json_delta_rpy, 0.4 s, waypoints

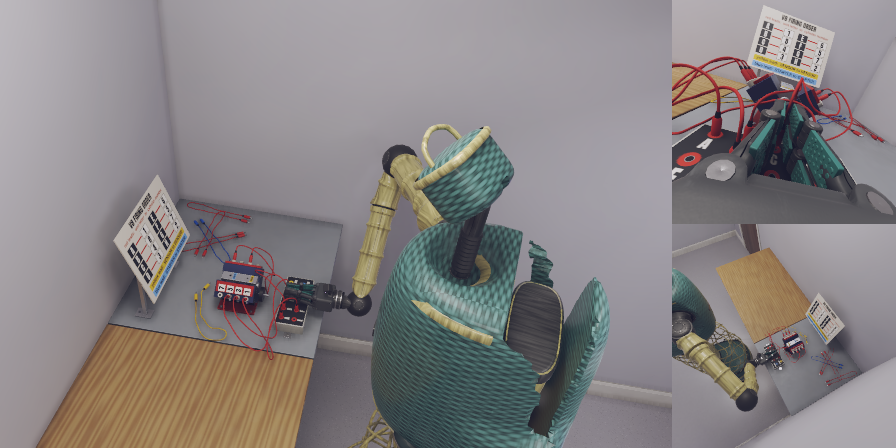R 555 -325 83, 98 21 1, 21 -98 1, 9. Base. Camera 56 934 1534, 21 -73 -65, -94 -34 8

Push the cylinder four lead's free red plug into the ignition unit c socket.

{"arm": {"position": {"x": -0.2, "y": -0.3, "z": -10.3}, "rotation": {"roll": -0.1, "pitch": 0.2, "yaw": 0.0}, "grip": 0.00}, "base": {"forward": -0.1, "left": 0.1, "turn_left": 0.0}}
